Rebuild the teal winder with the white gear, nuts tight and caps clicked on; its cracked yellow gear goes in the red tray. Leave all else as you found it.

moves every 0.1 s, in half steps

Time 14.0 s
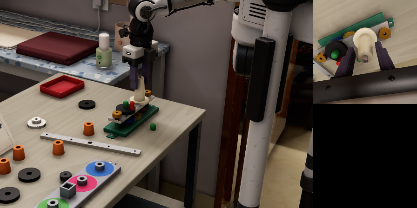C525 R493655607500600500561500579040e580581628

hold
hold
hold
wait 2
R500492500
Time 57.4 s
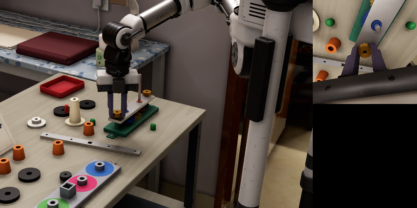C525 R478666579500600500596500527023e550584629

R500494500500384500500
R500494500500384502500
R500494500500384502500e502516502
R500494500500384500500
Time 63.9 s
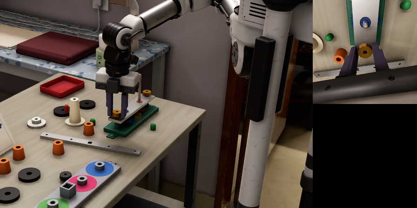C525 R478666579500600500597500475024e549585629

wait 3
R500498500
R500496500
R500494500500492500500
R500494500500454500500
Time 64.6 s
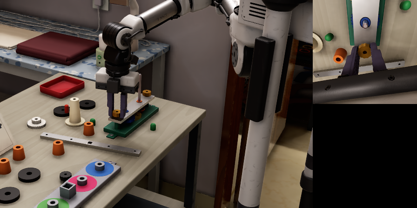C525 R478666579500600500597500477023e550585629

R498494500500412500500e502516504
R498492500500388500500
R498492500500384500500
R500494500500384502500
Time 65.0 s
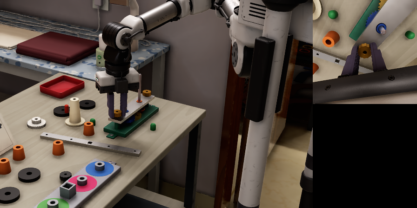C525 R478666579500600500589500546023e550588630

R498494500500384502500
R500494500500384500500
R500500500502384500500
R500500500502384500500
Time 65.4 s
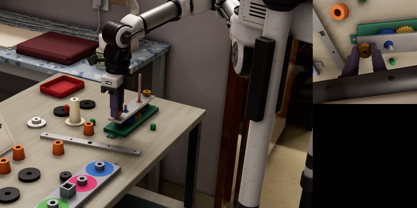C525 R478665579500600500525500597023e550589630

R500500500500384500500
R500500500500384500500e504516504
R500500502500384502500
R500500500500384502500
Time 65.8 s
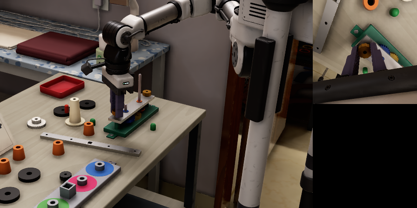C525 R478665579500600500445500584023e551591631

R500500500502384500500
R500500500502384500500
R500500500502384500500
R500500500500384500500
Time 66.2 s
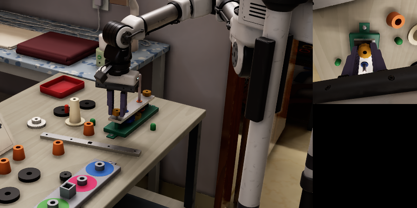C525 R478665579500600500403500526023e551592631

R500500500500384500500
R500500500500384500500e502510502
R500500500502384500500
R500500500502384500500
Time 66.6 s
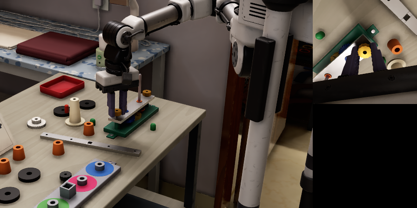C525 R478666579500600500422500437023e551594631

R500500500502384500500
R500500500500384500500
R500498500500384500500e502512502
R500498500500386500500
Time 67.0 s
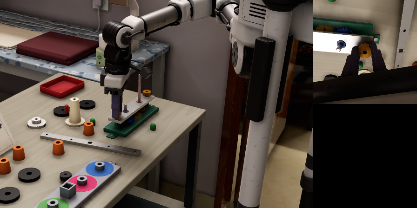C525 R478665579500600500494500400023e551595631

R500500500502392500500
R500500500502430500500
R500500500500472500500
hold
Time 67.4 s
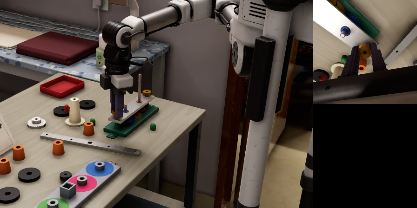C525 R478665579500600500545500410023e551595631

hold
R500490500
R500480500
R500468500500502500500
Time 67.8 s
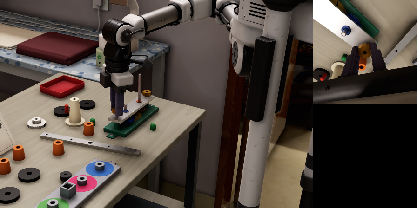C525 R478664579500600500544500410023e551595631

R502464500500504500500
R506474496500512500500
R511488491500520500500
R517498489500530500500
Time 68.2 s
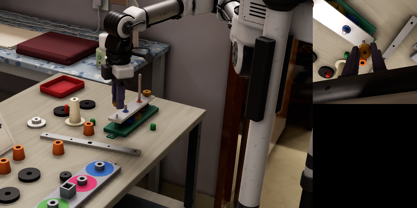C525 R478658578500600500539500408023e552592631

R519500486500536500500
R521500486500538500500
R521500486500538500500
R521500484498538500500
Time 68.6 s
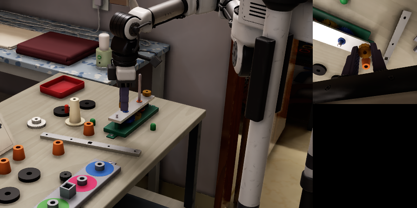C525 R482658576500600500515500401023e554590631

R521500484498538500500
R521500484500538498500
R521500486500540498500
R521500484500540500500
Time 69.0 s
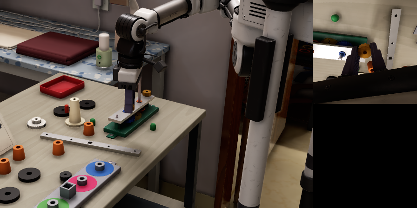C525 R487658572500600500487500401023e555588631

R521502486500538500500
R521512484500538500500
R519530484498538500500
R517556487498532500500
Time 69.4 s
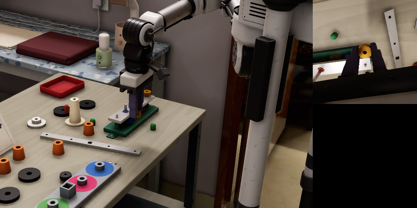C525 R492661569500600500456500410023e556588631

R513576491500526500500
R507576493500516500500
R504562494
R502542498500502500500
